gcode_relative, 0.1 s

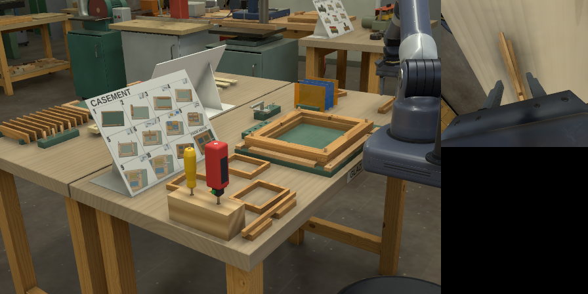R 306 -493 65, 0 0 -100, 100 -1 0, 51. Base. Camera -321 1456 642, 57 -73 -38, -80 -60 -4

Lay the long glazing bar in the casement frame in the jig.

G91 G1 X0.0 Y-11.4 Z-3.2
